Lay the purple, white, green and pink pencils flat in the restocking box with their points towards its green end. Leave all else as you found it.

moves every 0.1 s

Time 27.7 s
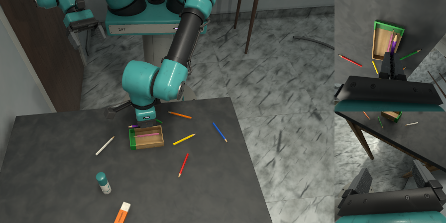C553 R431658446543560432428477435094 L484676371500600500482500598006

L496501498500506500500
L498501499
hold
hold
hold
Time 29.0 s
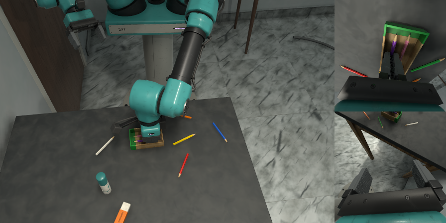C553 R431658446543560432428477435094 L488688364501600496486505599006

L500507500
L500506501
hold
L500501500
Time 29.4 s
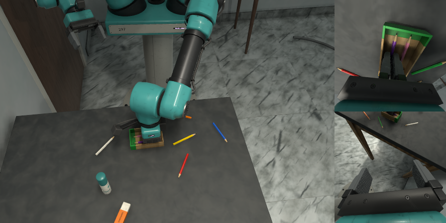C553 R431658446543560432428477435094 L488690364501600496486505599006

hold
hold
L500500500500500500510
L500500500500500500504
L500499500
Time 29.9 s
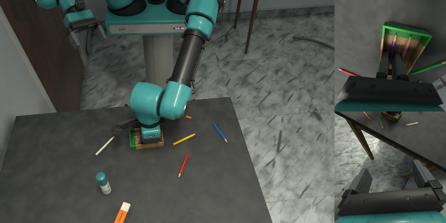C553 R431658446543560432428477435094 L488690364501600496486504599009

L500494500
L500488500
L500481500
L500476500500501500500
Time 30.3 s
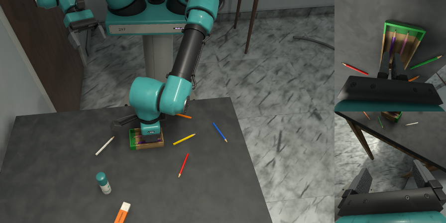C553 R431658446543560432428477435094 L488684364501600496486505599009

L500480500499505500500
L499489501498510500500
L498491502498514500500
L496491504498516500500
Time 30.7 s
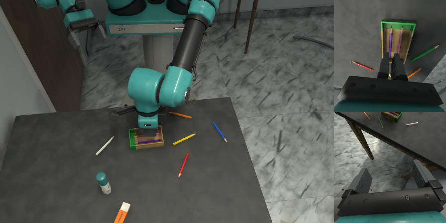C553 R431658446543560432428477435094 L487678365500600493503507600009

L495493506498516500500
L495494507499516500500
L495496508500516500500
L495498509501516499500
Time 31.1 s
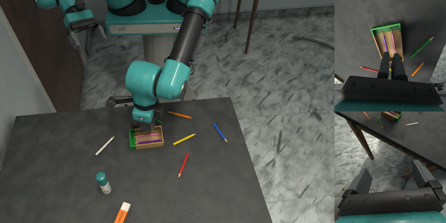C553 R431658446543560432428477435094 L485676368498600492527508596009

L495499510503516498500
L494501510504515498500
L495501509504514499500
L496501508504513499500
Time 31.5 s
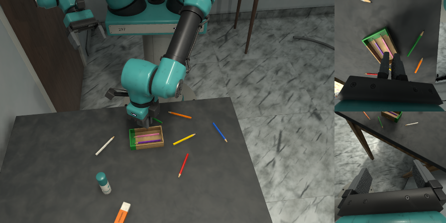C553 R431658446543560432428477435094 L483676373499600497548503588009

L497502505503510499500
L497502504502507499500
L498500502501503500500
L499500501
